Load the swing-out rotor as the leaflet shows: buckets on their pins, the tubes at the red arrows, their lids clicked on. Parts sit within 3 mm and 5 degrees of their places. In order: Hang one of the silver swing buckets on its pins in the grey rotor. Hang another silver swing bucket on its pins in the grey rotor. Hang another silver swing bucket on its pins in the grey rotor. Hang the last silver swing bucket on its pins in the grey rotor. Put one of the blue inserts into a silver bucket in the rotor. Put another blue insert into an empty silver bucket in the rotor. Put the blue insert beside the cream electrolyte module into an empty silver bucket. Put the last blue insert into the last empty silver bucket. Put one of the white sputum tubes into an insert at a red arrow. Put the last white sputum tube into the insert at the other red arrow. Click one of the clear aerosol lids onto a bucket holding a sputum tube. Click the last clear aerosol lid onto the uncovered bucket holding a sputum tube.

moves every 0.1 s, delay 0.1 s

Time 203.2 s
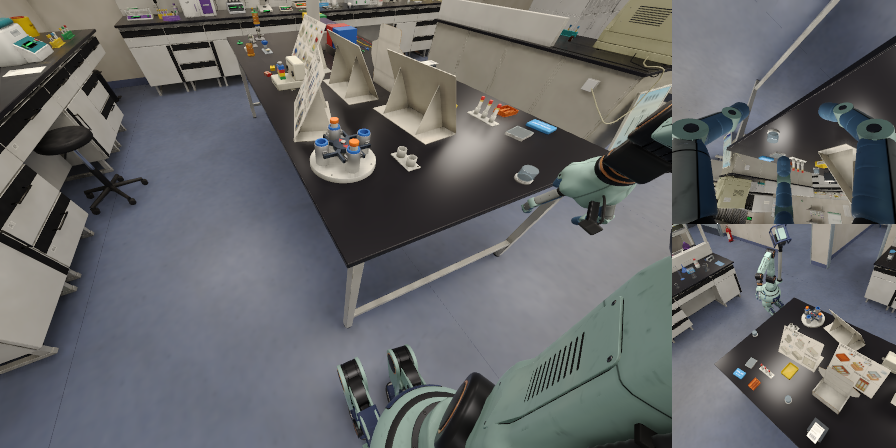C550 R624588338526589539440483578086t500448647i544526646m456525647e547507258 E483550

B503497501
B506492502
B509487503
B513483504
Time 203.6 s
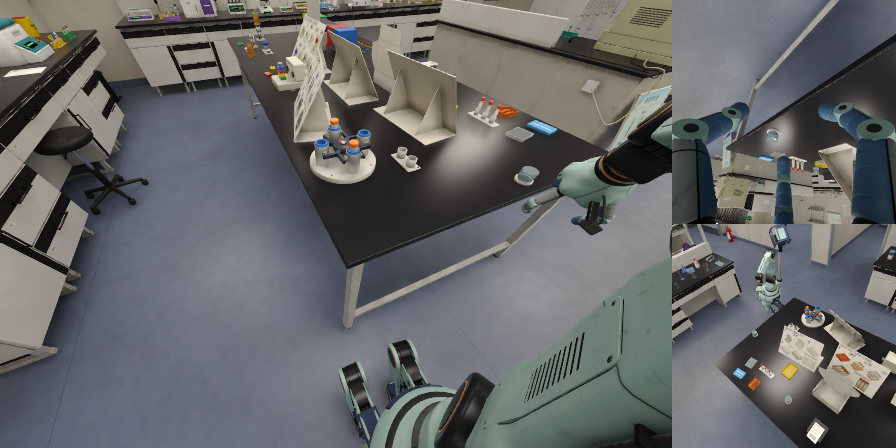C550 R624588338526588539440483578086t500448647i544526646m456525647e547507258 E483550

B516479505
B519476506
B521473507
B523470508
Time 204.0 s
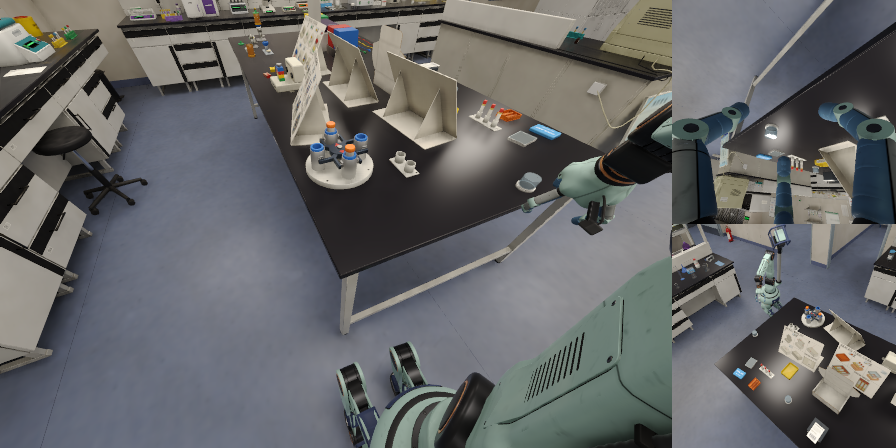C550 R624588338526589539440483578086t500448647i544526646m456525647e547507258 E483550

B524468508
B526466509
B527464509
B528463509
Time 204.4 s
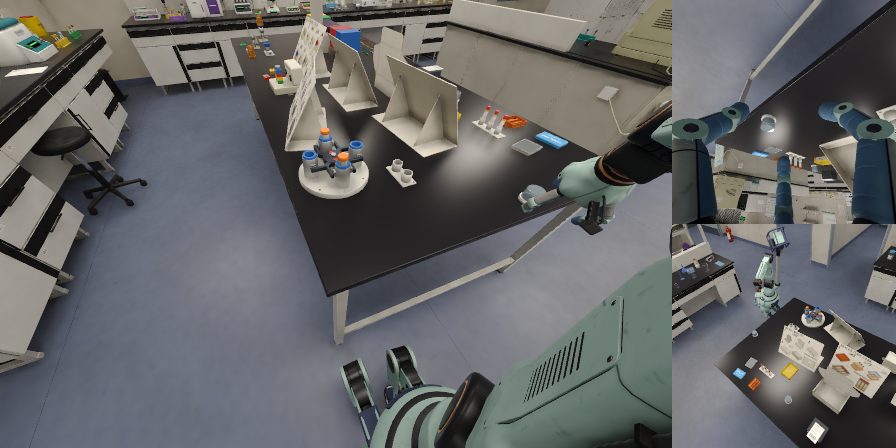C550 R624588338526588539440483578086t500448647i544526646m456525647e547507258 E483550

B528464509
B527465509
B526465509
B526466509
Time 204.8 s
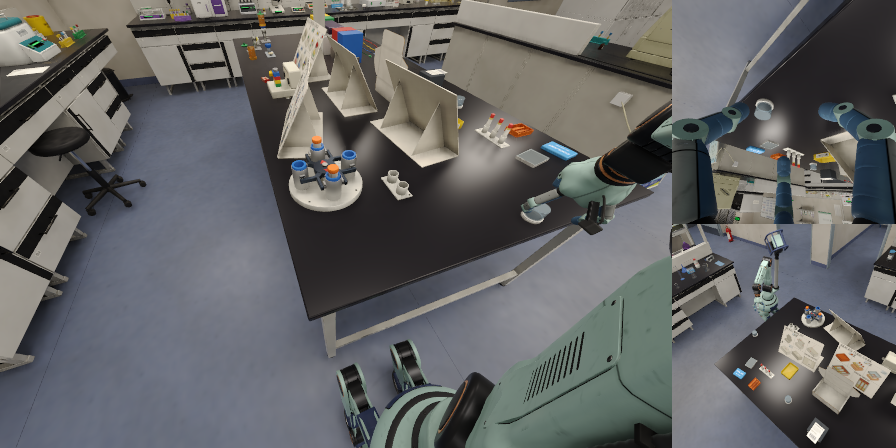C550 R624588338526589539440483578086t500448647i544526646m456525647e547507258 E483550

B524468508
B522471508
B520474507
B518477506
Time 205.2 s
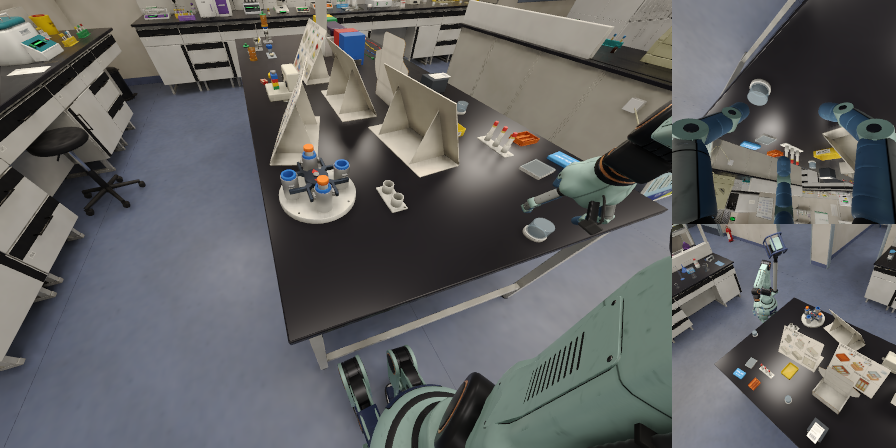C550 R624588338526589539440483578086t500448647i544526646m456525647e546507257 E483550

B515481504
B511485504
B508490503
B505494502
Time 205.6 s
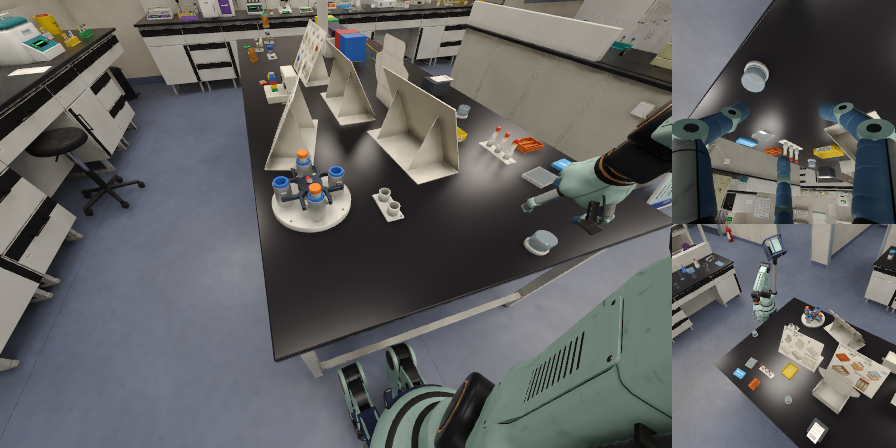C550 R624588338526589539440483578086t500448647i544526646m456525647e546507257 E483550

hold
hold
hold
hold
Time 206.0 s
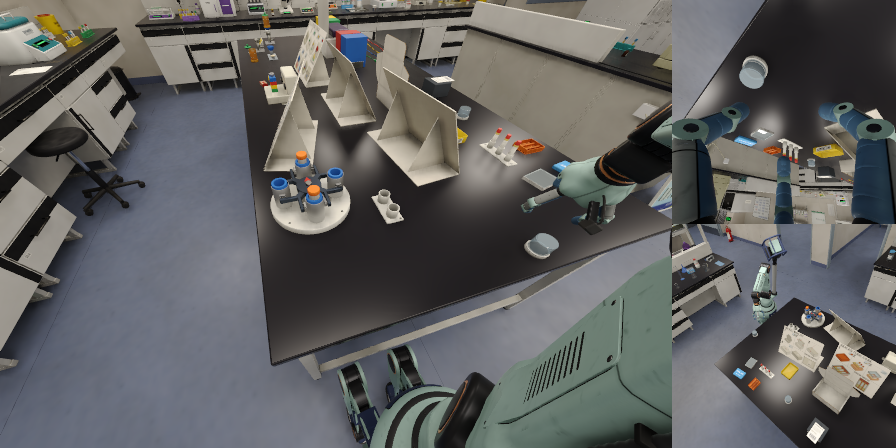C550 R624588338526589539440483578086t500448647i544526646m456525647e547507258 E483550

hold
R509510501496496500500
R519521501491490501500
R530531503484481502500
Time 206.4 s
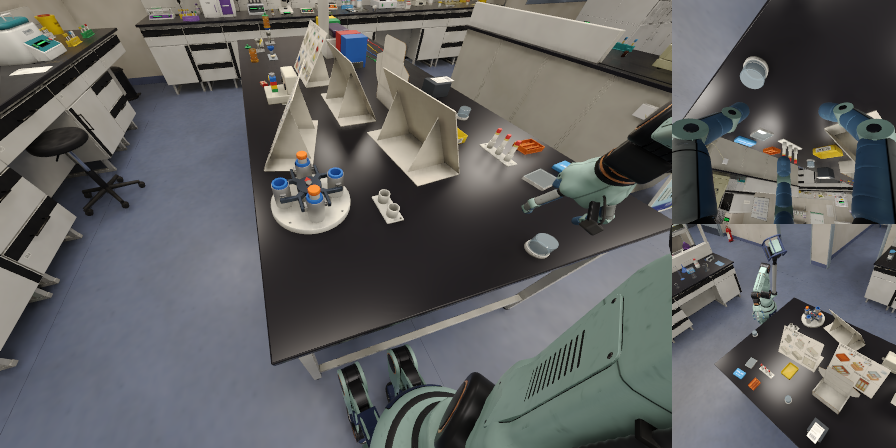C550 R626589338525589537438485577086t500448647i544526646m456525647e549508260 E483550

R535537504479473503500
R537540505477470506500
R536538504478472508500
R529531503485479506500
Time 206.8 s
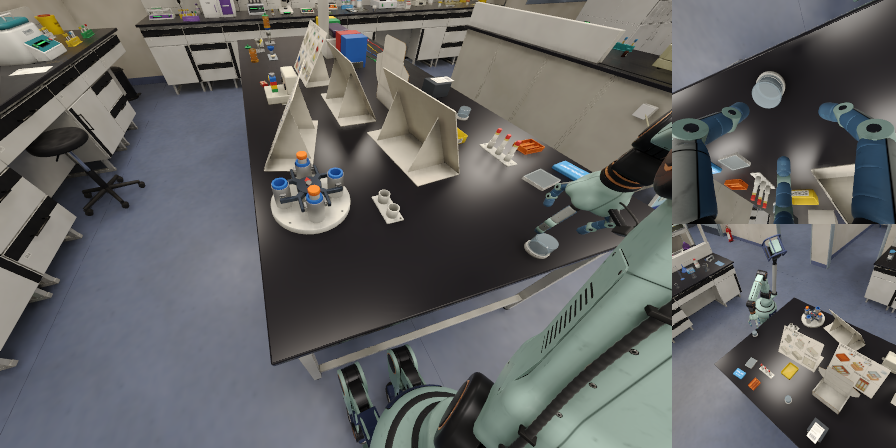C550 R640605339509598515414500551086t500448647i544526646m456525647e570515278 E483550

R520523502491487504500
R509511500496495502500
R503503500
hold
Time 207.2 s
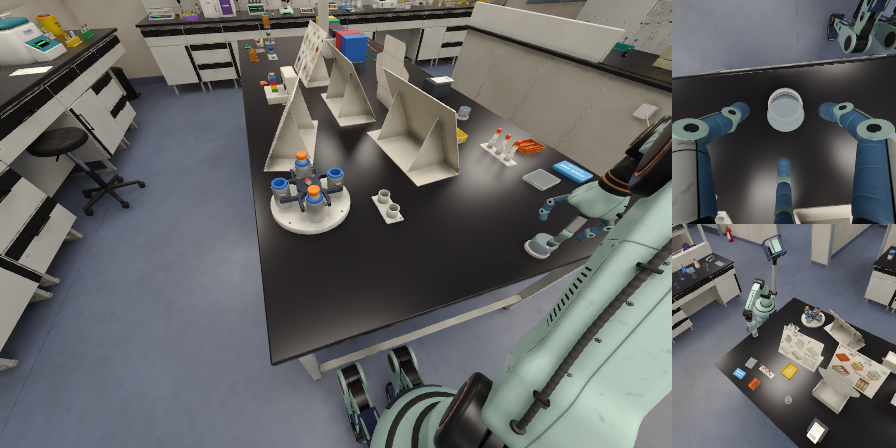C550 R649615339500600500405500531086t500448647i544526646m456525647e584525288 E483550

hold
R498508500t500505500i496497500m504498500
R496517500
R497521500t500505500i496497500m504498500
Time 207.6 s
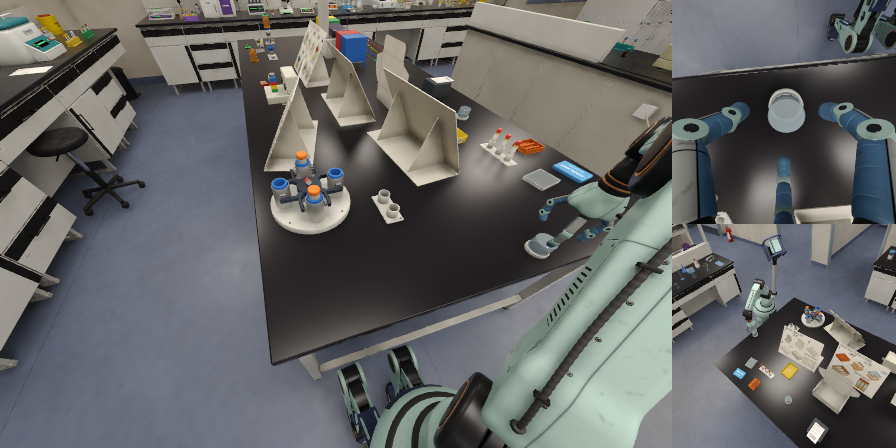C550 R649617339500600500405500532085t500449647i544526646m456525647e585525288 E483550

R499520500t500505500i496498500m504498500
R500517499t500501500i499500500m501500500
R500513499t500505499i493496499m507496499
R500507500t500502500i497498500m503498500
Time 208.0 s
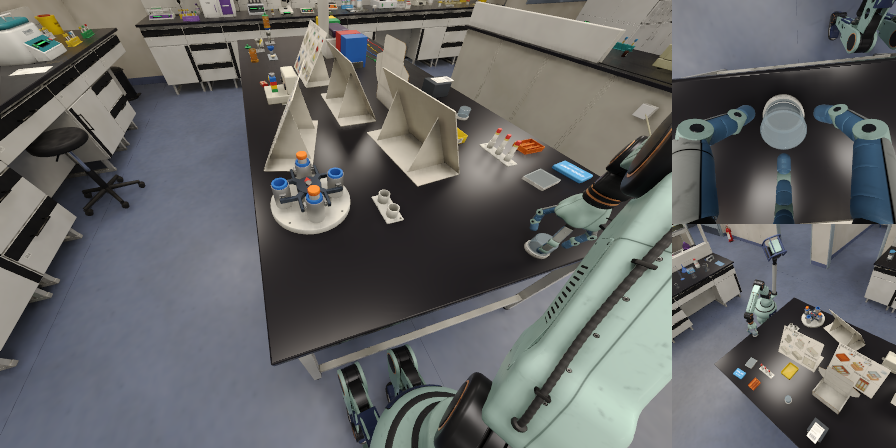C550 R648625339500600500405500532074t500455647i539523647m461523647e586527290 E483550

Rt500507499i492495499m508495499
Rt500500501i501500500m499500500
R500500500t500499500
Rt500505500i497498500m504498500
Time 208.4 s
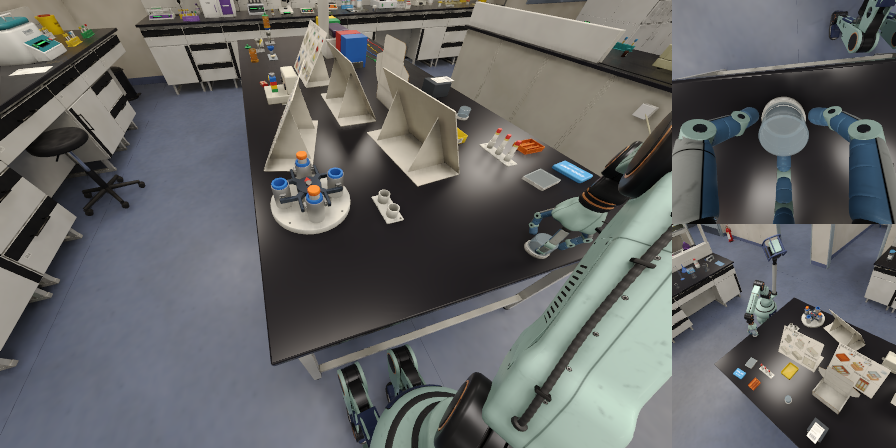C550 R648627339500600500405500532062t500460646i534519646m466519646e586527290 E483550

Rt500505500i496498501m504498501
Rt500505500m504498500
Rt500505500i496498500m504498500
Rt500505500i495498500m505497500
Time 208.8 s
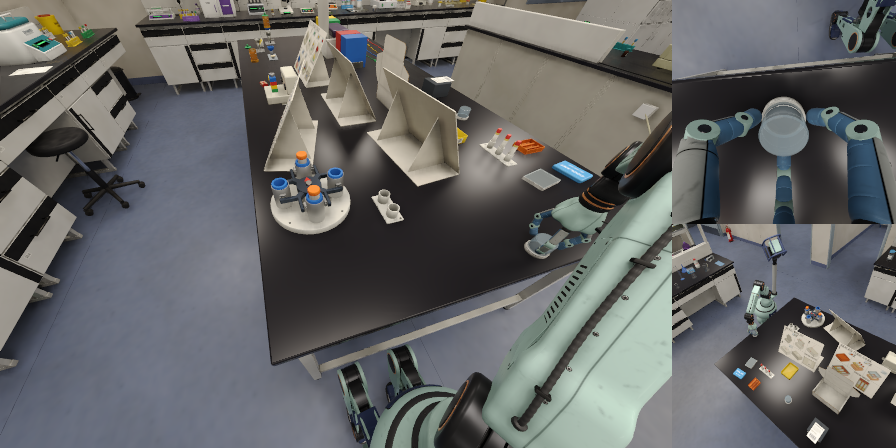C550 R648627339500600500405500532057t500464647i532518647m468518647e586527290 E483550

Rt500505500i495497500
Rt500501500i496498500m501500500
Rt500507498i492495497m509495497
Rt500519493i477487490m524486489
Rt500530486i465480479m536479478
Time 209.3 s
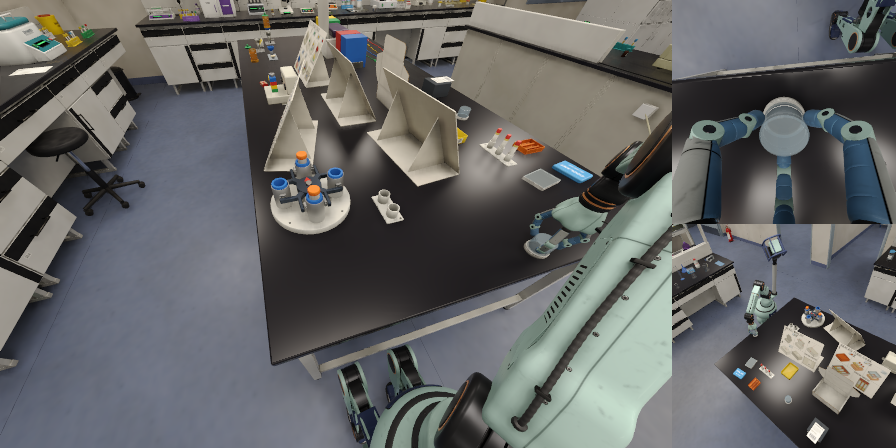C550 R648627339500600500405500532050t500467647i528516647m471517647e586527290 E483550

R500499500t500532484i463479476m538478475
R500492500
R500485500
R500483500t500530485m537477476
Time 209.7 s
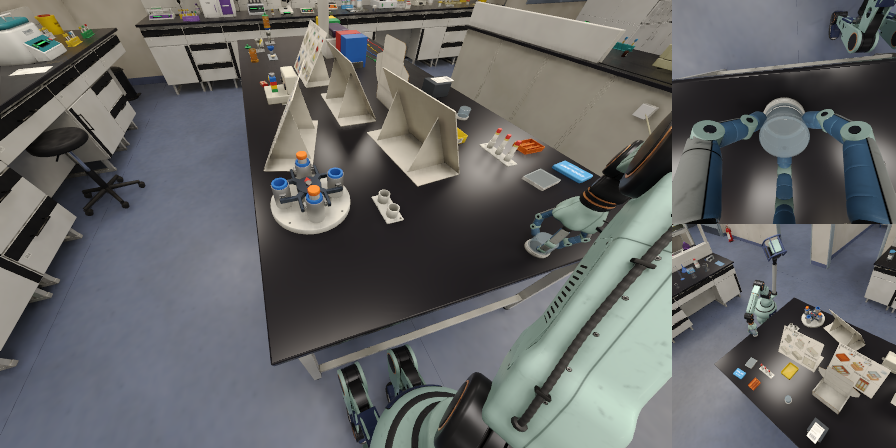C550 R648626339500600500405500532046t500470646i527516646m473517646e586527290 E483550

R500485500
R500492500
hold
R500500500
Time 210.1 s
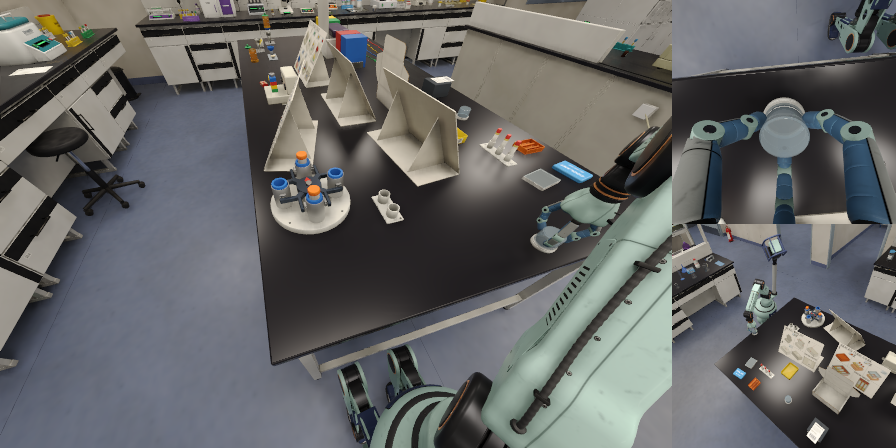C550 R648620339500600500405500532046t500470646i527516646m473517646e585525289 E483550

hold
R499498500500499500500
R493490501500498500500
R484482503501496499500
R466479505503493498500
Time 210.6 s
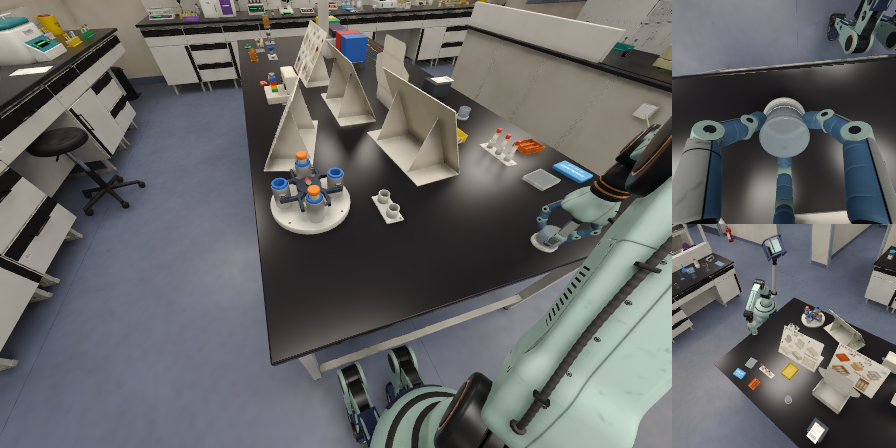C550 R647618339500600500405500530046t500470646i527516646m473517646e583524288 E483550

R451480508506490497500
R441483509508487495500
R438486509509486495500
R438489509508484496500
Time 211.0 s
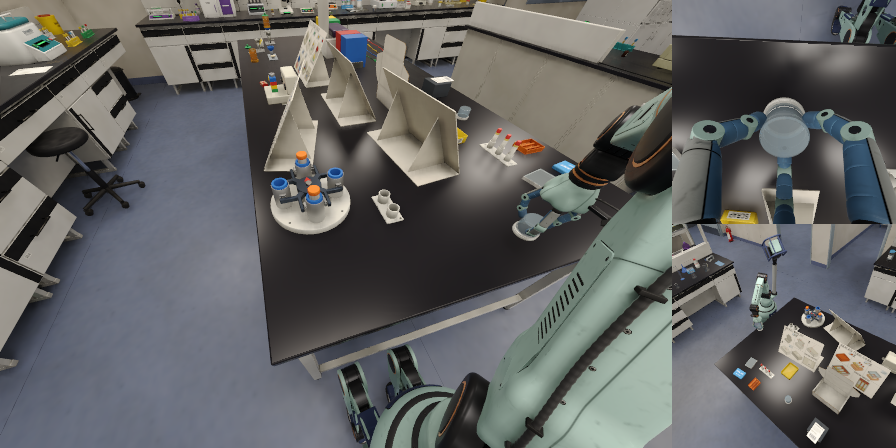C550 R627609343505599509401504516046t500470646i527516646m472517646e567515279 E483550

R437490510507483497500
R438490510504482499500
R439490511502481500500
R438491511501480500500
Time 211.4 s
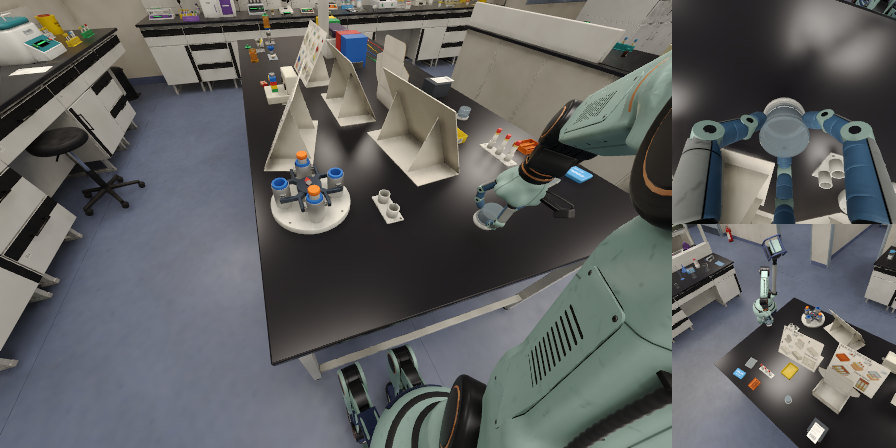C550 R600605347507598520401509491046t500470646i527516646m472517646e553509267 E483550

R439491511500480501500
R439490511499480501500m537476476
R438490512500479501500
R437490512500479501500
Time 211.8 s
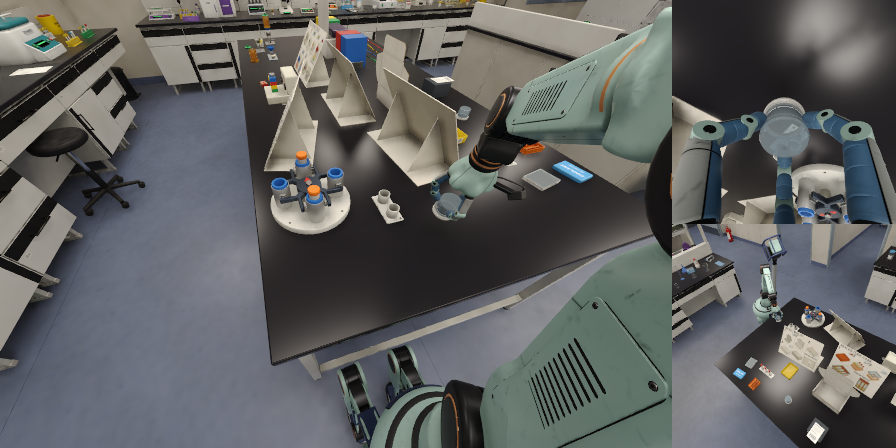C550 R568600353501598522410510458046t500470646i526516646m472516646e548508260 E483550

R438490511500479501500
R439491512500480501500
R439491512499481501500
R438491512496482502500
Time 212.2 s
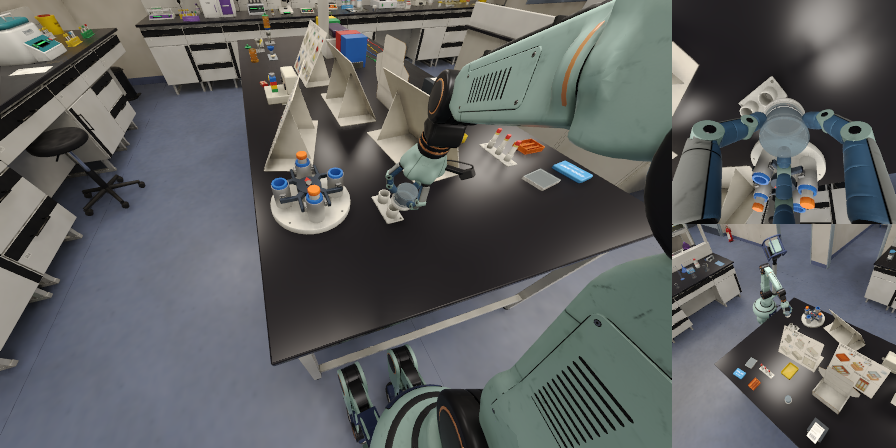C550 R544596357495597522425511435046t500470646i526516646m472516646e548508261 E483550

R437491513493482502500
R437491514490483501500
R437491514489484501500
R439492513490486501500
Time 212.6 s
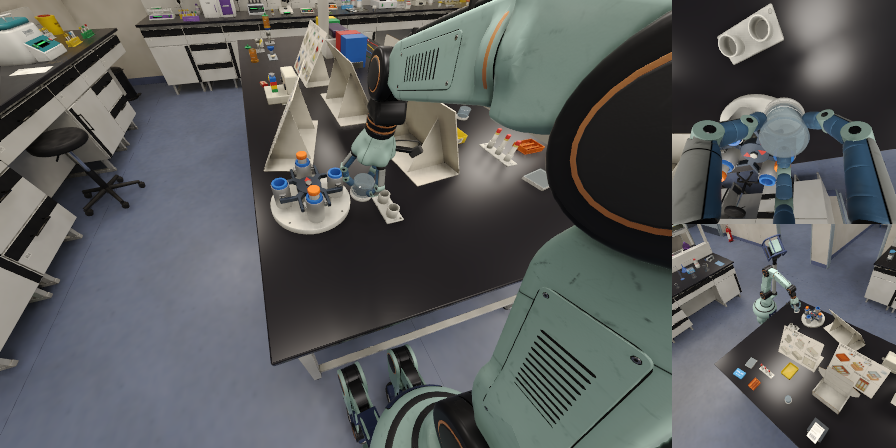C550 R516592362490599510444503417046t500470646i526516646m472516646e544512273 E483550

R444492512492489501500
R456494509495492501500
R471497506497495501500
R486498503
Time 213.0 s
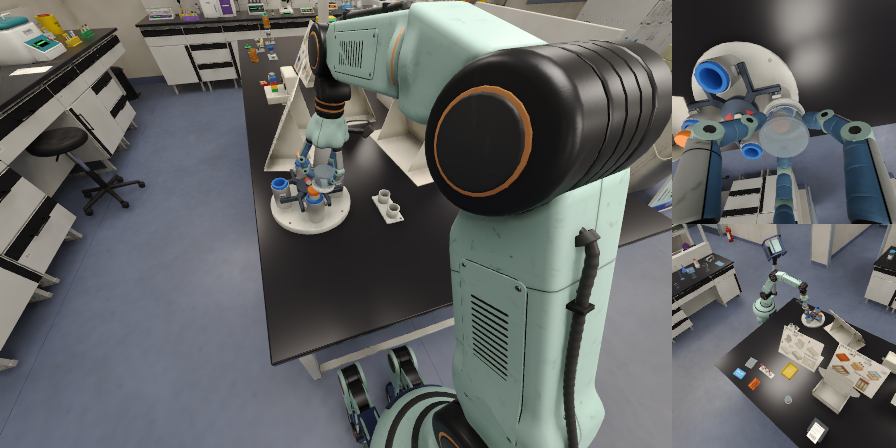C550 R493588366490599497459493409046t500470646i526516646m472516646e535521288 E483550

R496500501
hold
hold
R499510501501500500500
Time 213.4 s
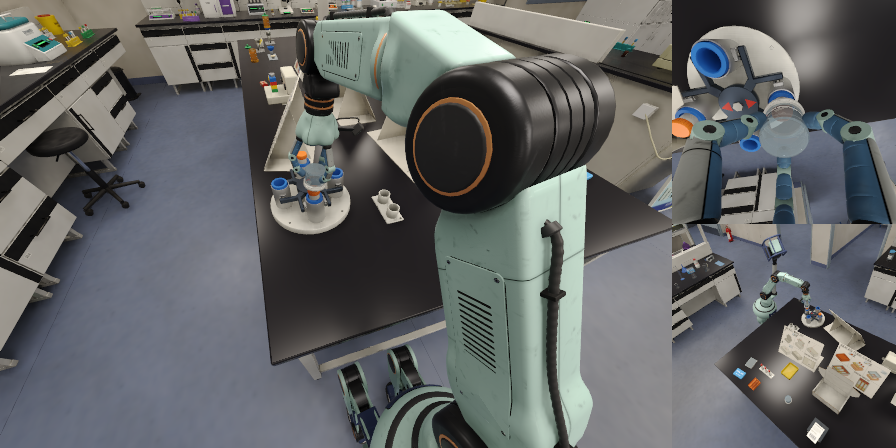C550 R489588367489599495461492408046t500470646i526516646m472516646e533523291 E483550

R498521502502500500500
R498525501
R500522500501500501500
R501516500500500502500
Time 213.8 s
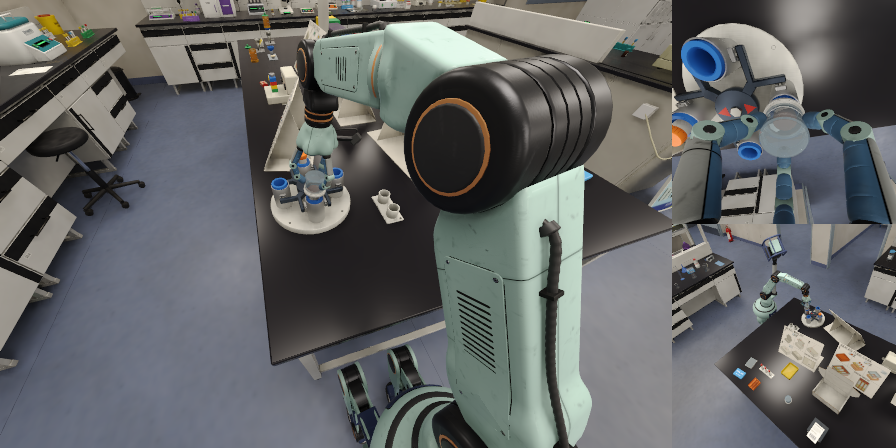C550 R489595367489599497461493408046t500470646i526516646m472516646e532523291 E483550

R502510500499500503500
R501506500
R500504500500500501500
R498502500
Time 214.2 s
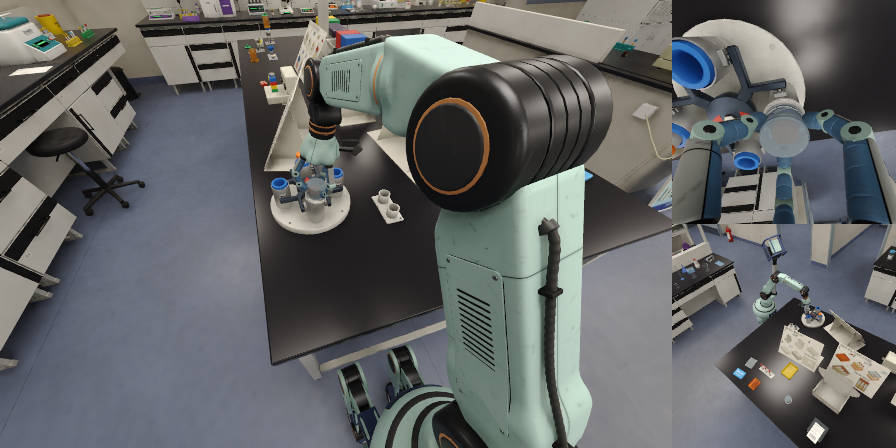C550 R489600367486599496461491408046t500470646i526516646m472516646e533523292 E483550

R498500500
R498500499
R497501499501500499500i465478477m538476475
R497501499501500497500
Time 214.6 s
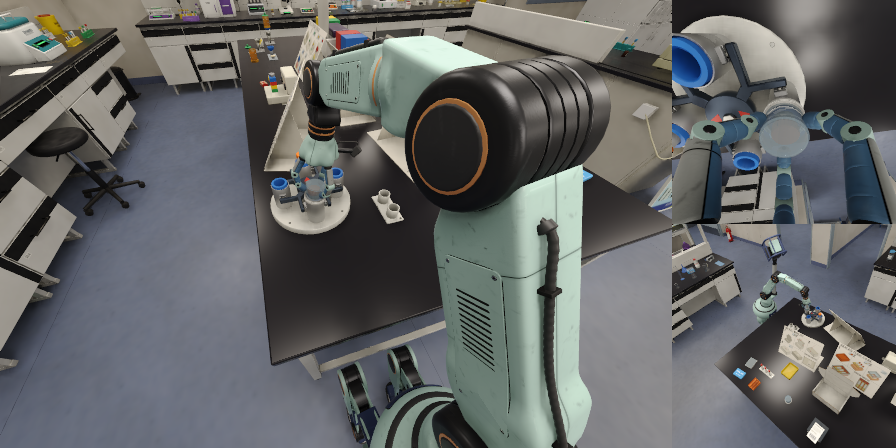C550 R488601367485599497461491408046t500470646i526516646m472516646e533524292 E483550

R497501499501500495500
R497501499502500494500
R497501499502500494500
R498501499502500495500
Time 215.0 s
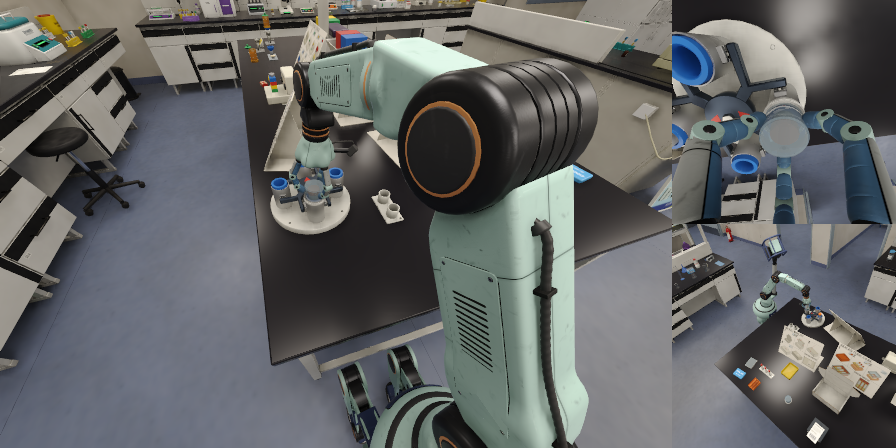C550 R487601367492600499461496408046t500470646i527516646m472516646e531524291 E483550

R499502500501500496500
hold
R500500500500500499500
hold
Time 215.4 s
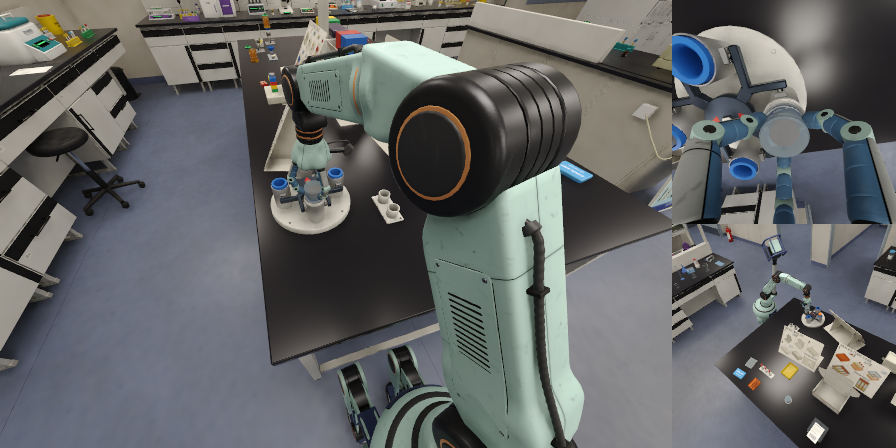C550 R487602367498600500461500408046t500470646i527516646m472516646e529525292 E483550

hold
R500504500
R500507500
R501509500
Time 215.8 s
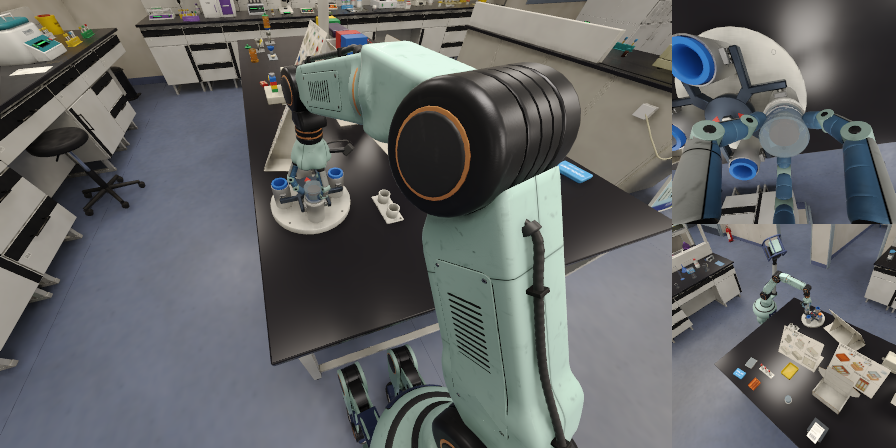C550 R487602367499600501461500408046t500470646i527516645m472516646e529525292 E483550

R500512500
R500513500m538478476
R500514500
R500514500
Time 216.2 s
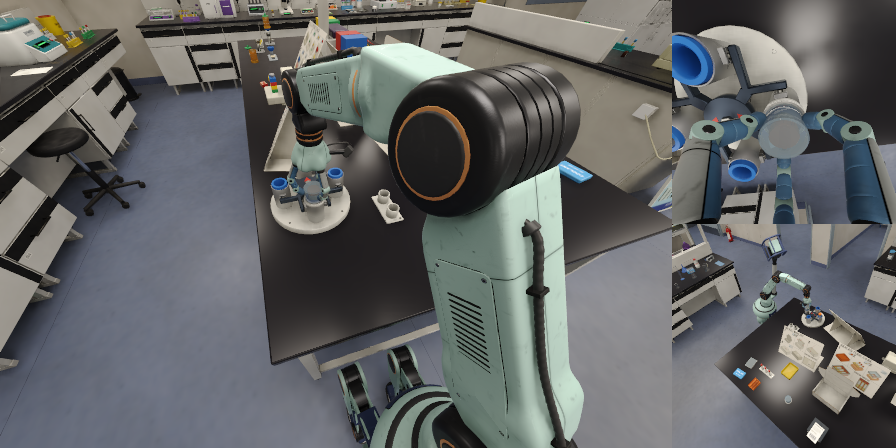C550 R487603367498600501461501408046t500470645i526516645m472516646e529525292 E483550

hold
hold
R500508501
R501502501
R501498501
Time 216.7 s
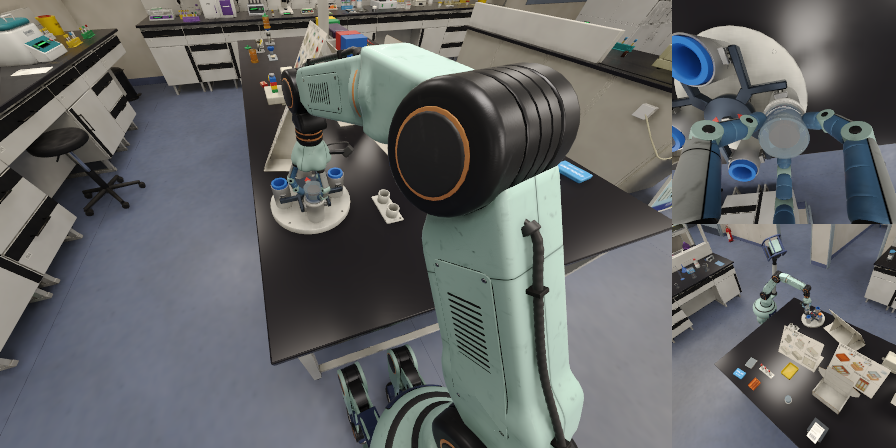C550 R487603367498600501461500408046t500470645i526516645m472516646e529525292 E483550

R501496500
R501496500
hold
hold
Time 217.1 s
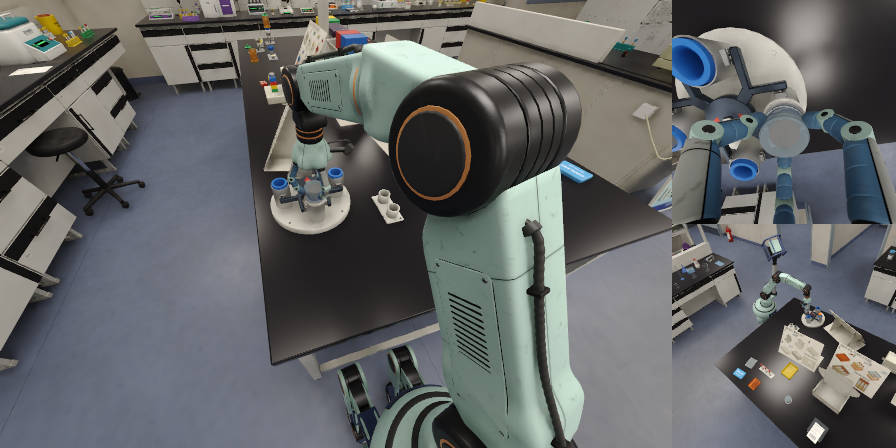C550 R487602367499600500461500408046t500470645i527516645m472516646e529525292 E483550

hold
R500500500t500516494i480488491m521488491
R500502500t500501500i499500500m501500500
Rt500498500i502501500m498501500
Rt500496500i503502500m497502500
Rt500489500i509505500m491505500
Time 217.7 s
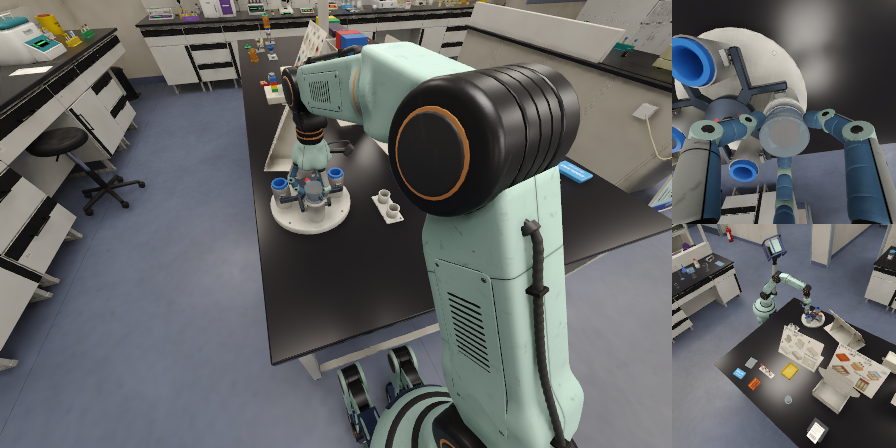C550 R487602367499600500461500408050t500468646i528517646m471518646e529525292 E483550

R500498500t500480500i517509500m484509499
R500486500t500485501i514508501m487507500
R503474500501502500500
R517471501507513502500
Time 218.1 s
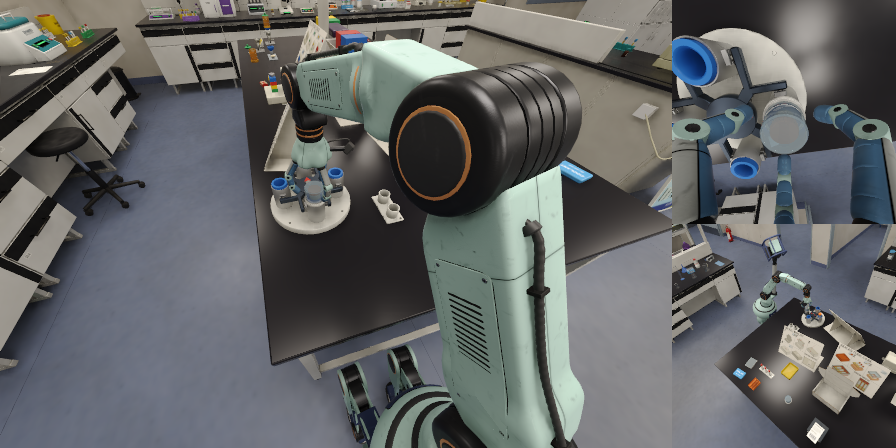C550 R487598367499600501460500408084t500449646i543525647m457525646e530524290 E483550

R533474502513525505500
R542482502515531507500
R543491502514533509500
R541497503512535510500
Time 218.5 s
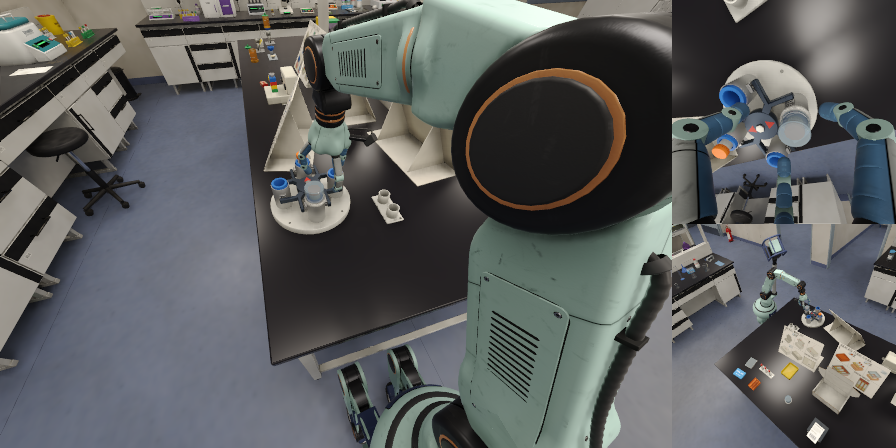C550 R500589368495598518433510427087t500449647i545526647m456526646e538515279 E483550

R542498503510536510500
R543499503508536511500
R543500503507536512500
R544500504506533513500
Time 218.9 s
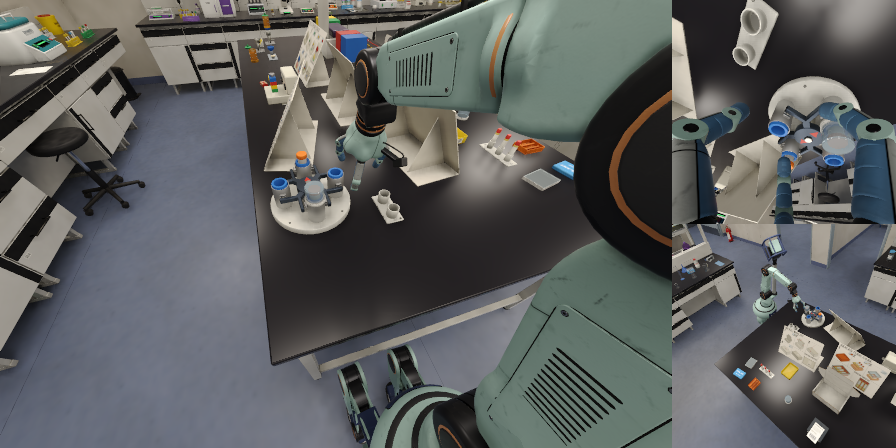C550 R519588370493593537403503474087t500449647i545526647m456526646e546509266 E483550

R546500504507530513500
R539500503506522510500
R526500502504513506500
R514500502502507503500
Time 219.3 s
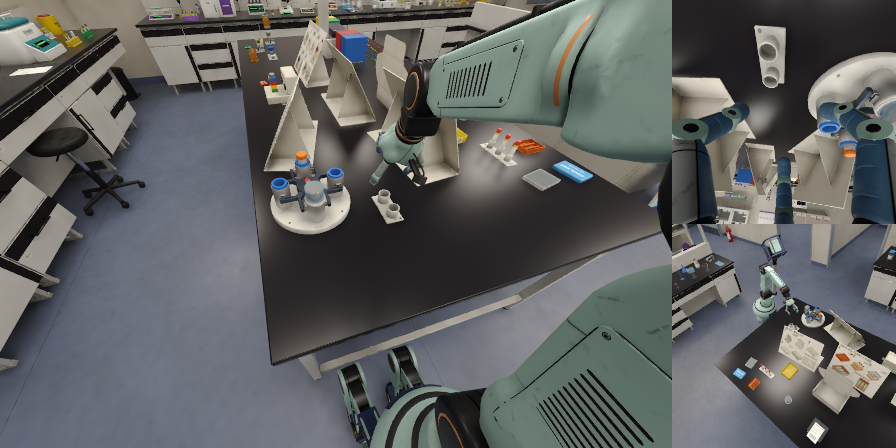C550 R537588372494588548403484517087t500449647i545526647m456526646e548508259 E483550

hold
hold
hold
hold
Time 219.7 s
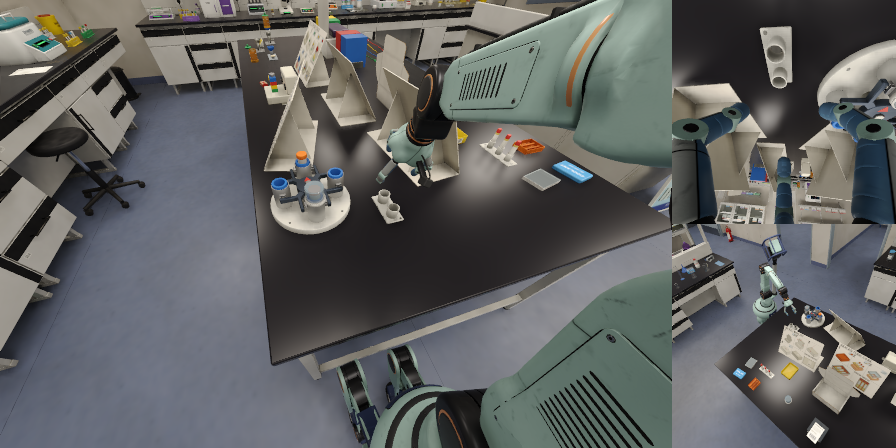C550 R541587372495586550404481522087t500449647i545526647m456526646e548507258 E483550

hold
B498499505
B494497514
B490494525
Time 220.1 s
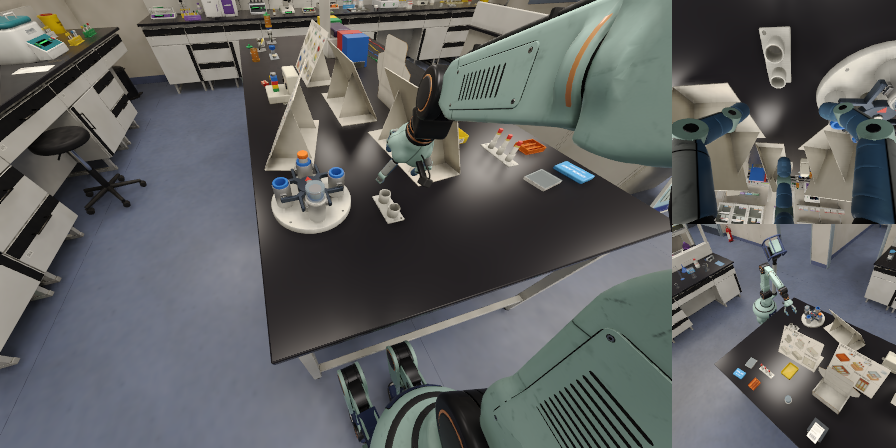C550 R541588372495587550404482522087t500449647i545526647m456526646e548507258 E483550

B486491535
B483489544
B480487552
B477485560
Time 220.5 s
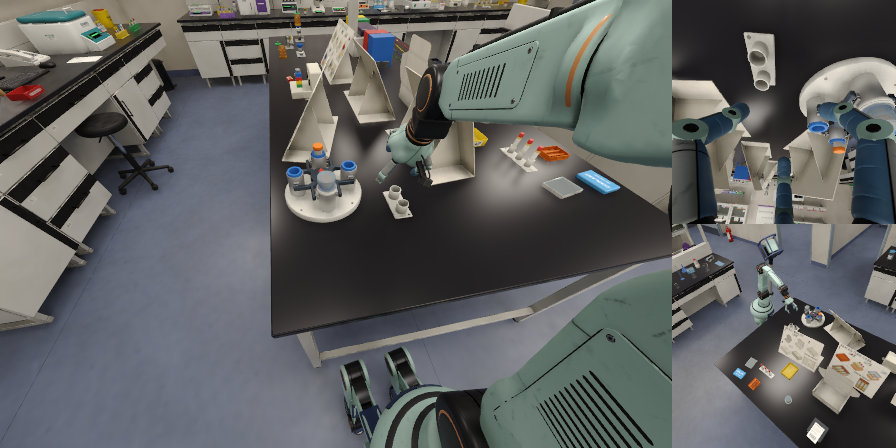C550 R541588372495587550404482522087t500449647i545526647m456526646e547507259 E483550

B475483566
B473482571
B471481576
B470480578
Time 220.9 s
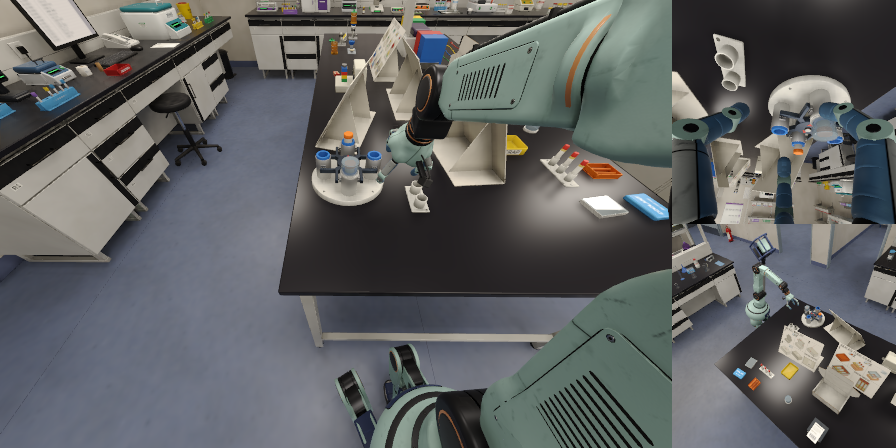C550 R541588372495587550404482522087t500449647i545526647m456526646e547507260 E483550

B470479579
B471479578
B471480577
B473481573
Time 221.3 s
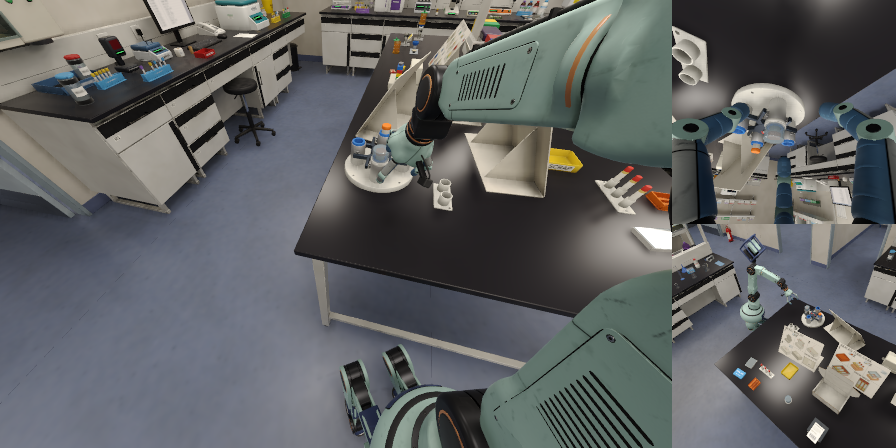C550 R541588372495587550404482522087t500449647i545526647m456526646e547507260 E483550

B475483568
B476484564
B478486555
B482488547
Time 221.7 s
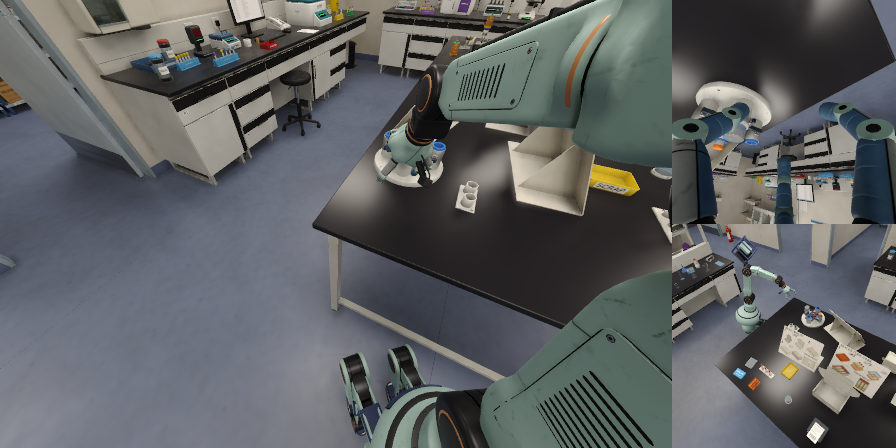C550 R541587372495587550404482522087t500449647i545526647m456526646e547507259 E483550

B485490539
B488493531
B492495521
B496498511
